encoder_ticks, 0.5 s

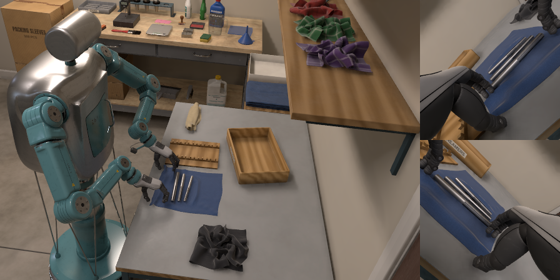R joints 34 35 -83 117 -13 -78 83, 376 -97 821, 17 1 -99, 98 7 17, 53, tips 15 11 125, 21 79 125, 4 79 125. L joints 46 37 -96 118 -9 -79 94, 376 103 821, 17 -1 -99, -98 6 -17, 53, tips 15 -11 124, 21 -79 125, 4 -79 125. Torso joints 365. Base. Camera 673 -1177 1960, -7 80 -59, 99 13 6
2437,2452,1105,3384,1901,1166,2998,53,15,11,125,21,79,125,4,79,125,2569,2464,955,3388,1940,1147,3116,53,15,-11,124,21,-79,125,4,-79,125,365,0,0,2048

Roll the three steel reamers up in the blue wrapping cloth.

2469,2444,1110,3367,2014,1162,2971,17,15,32,125,21,62,126,4,64,125,2595,2460,959,3374,2042,1162,3094,19,16,-31,125,21,-63,125,4,-65,125,366,0,0,2048
